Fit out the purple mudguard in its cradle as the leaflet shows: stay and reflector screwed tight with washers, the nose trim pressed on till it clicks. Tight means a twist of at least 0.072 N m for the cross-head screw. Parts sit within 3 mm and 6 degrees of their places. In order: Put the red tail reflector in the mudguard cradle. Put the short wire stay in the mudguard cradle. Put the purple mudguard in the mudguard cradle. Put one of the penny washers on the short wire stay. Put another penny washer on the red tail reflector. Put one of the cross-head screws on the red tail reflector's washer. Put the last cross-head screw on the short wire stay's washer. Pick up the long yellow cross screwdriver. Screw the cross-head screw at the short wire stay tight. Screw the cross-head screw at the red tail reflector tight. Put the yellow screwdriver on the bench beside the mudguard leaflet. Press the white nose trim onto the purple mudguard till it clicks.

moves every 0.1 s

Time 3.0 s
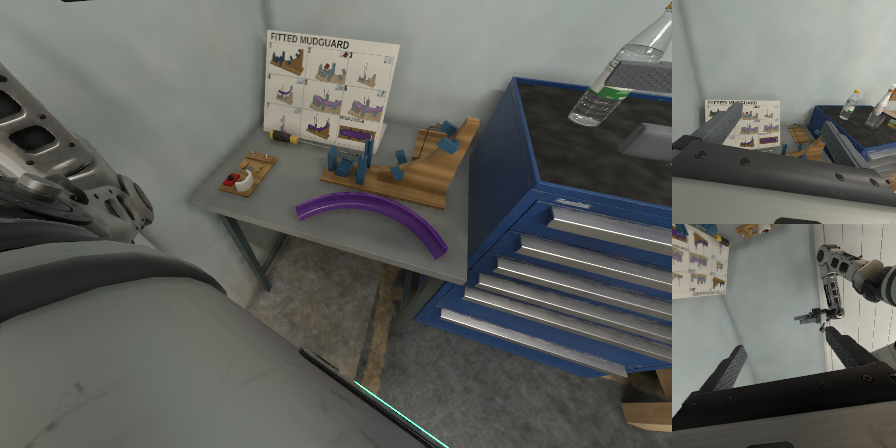C553 R559526302412507548452502412110e604573225 L459504344561507579579506439110e414570311 E531553

hold
B504500500
B515500500
B530500500
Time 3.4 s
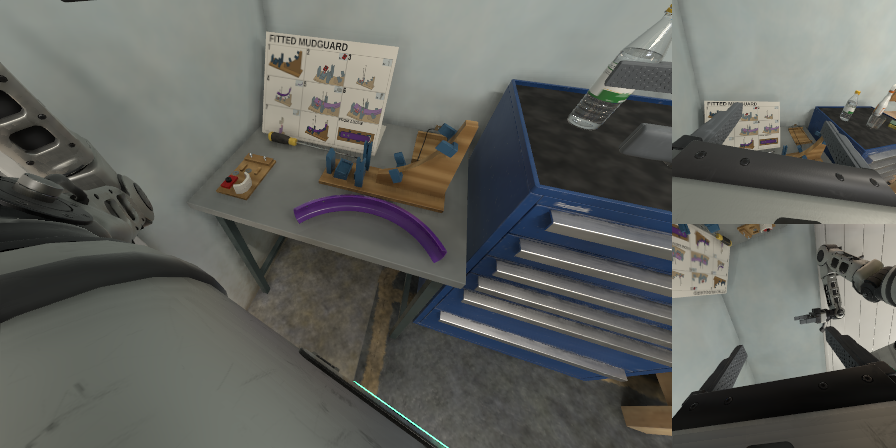C553 R559525302412507548452502412110e604573224 L459504344561507579579506439110e413571310 E532553

B543500500
B552500501
B557500501
B558500500
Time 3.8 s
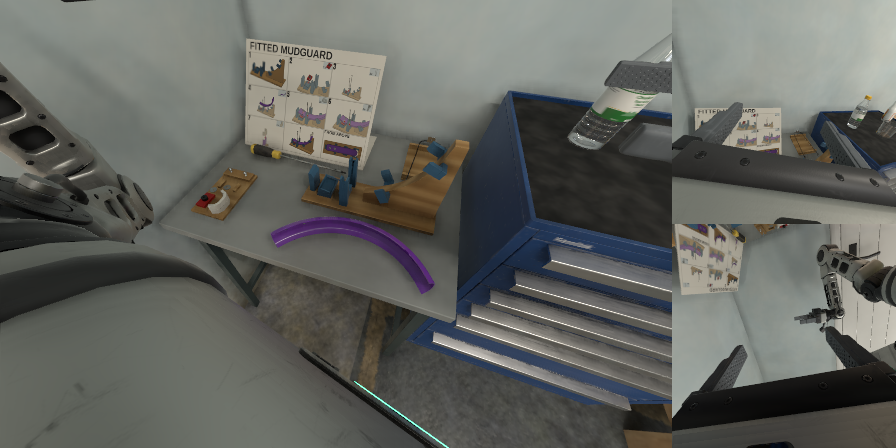C553 R559526302412507548452502412110e603573222 L459504344561507579579506439110e412570308 E531553

B553500500
B545500501
B533500501
B519500500
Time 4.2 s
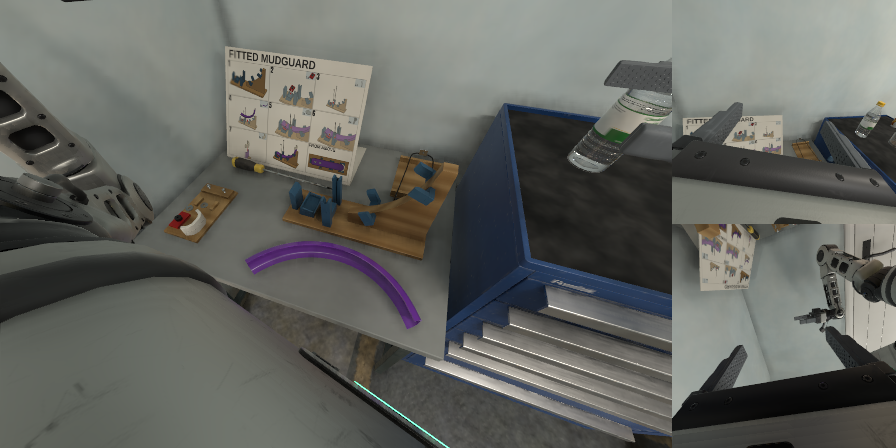C553 R559526302412507548452502412110e604573223 L459504344561507579579506439110e413570309 E531553

B506500497
B499500485
B498500468
L502500500 B499500452
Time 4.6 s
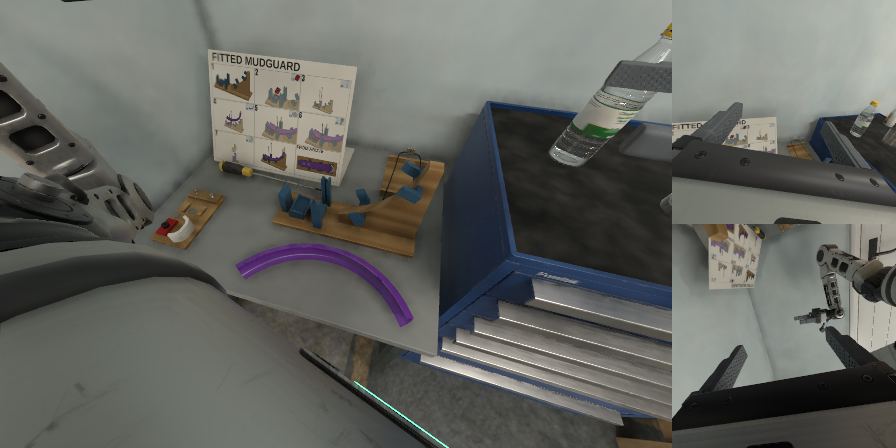C553 R559526302412507548452502412110e604573227 L459504344561507579579506439110e412570309 E532553

R502501500 B501500442
R501500499 L501500500 B501500440
B501500446
B500500458
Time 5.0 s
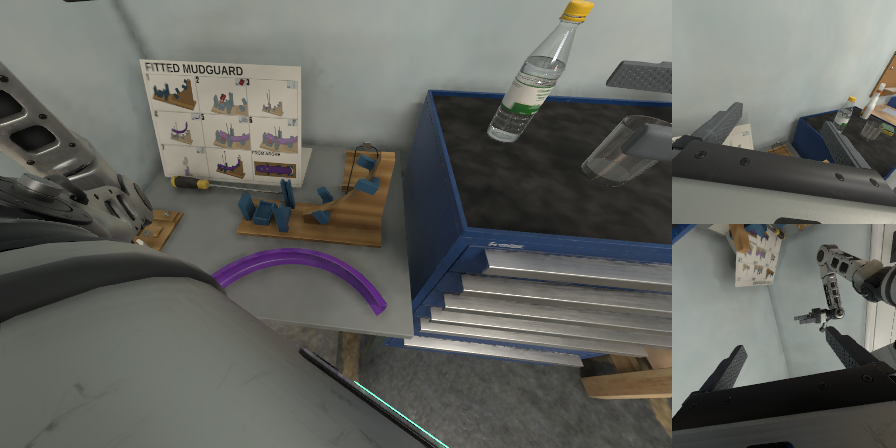C553 R559526302412507548452502412110e604573226 L459504345561507579579506439110e412570309 E531553

L499500500 B500500474
hold
R499500501 L498500500
hold
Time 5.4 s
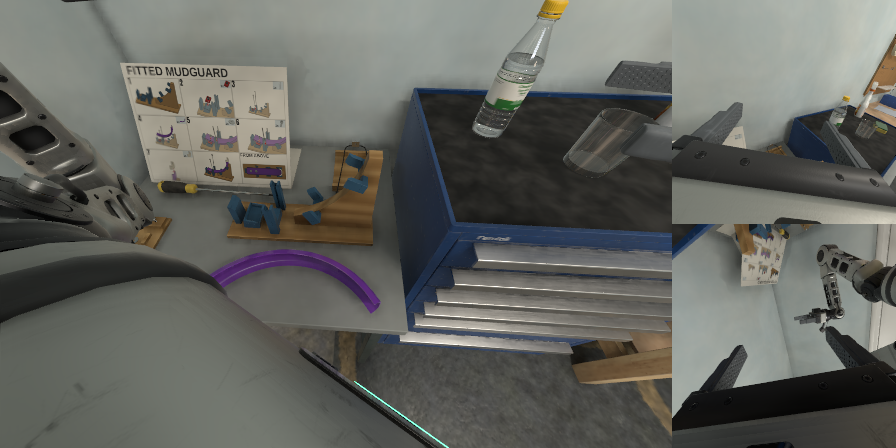C553 R559526302412507548452502412110e604573225 L459504344561507579579506439110e414570311 E531553

hold
R500500500
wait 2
L507503503496502500460
L515507506491505501460
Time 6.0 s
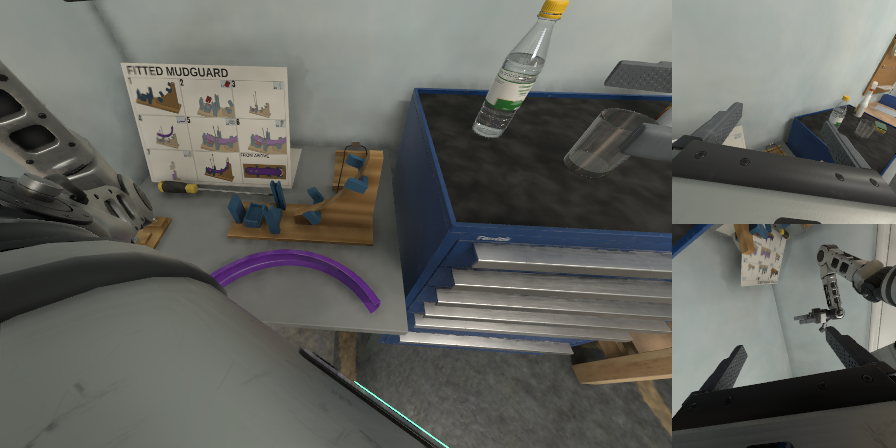C553 R559526302412507548452502412110e604573225 L460504345562509578578505438103e413570311 E531553

L528511511485508502460
L539515513480511504460
L544518509478511507500
L545518504479509509500
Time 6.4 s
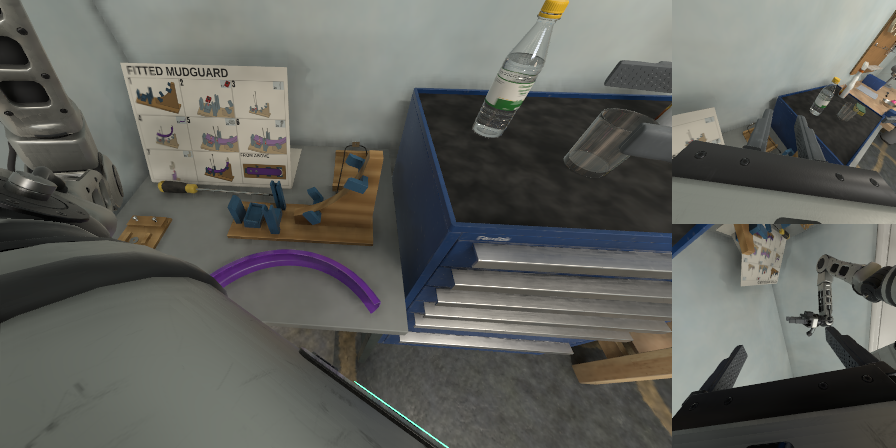C553 R559526302412507548452502412110e604573225 L476511350571533562568491428032e407558314 E531553

L538516501483506509500e476444501
L525514499487503508500e482453498
L517512498490500506500e496471504
L516511499492500506500e512489515
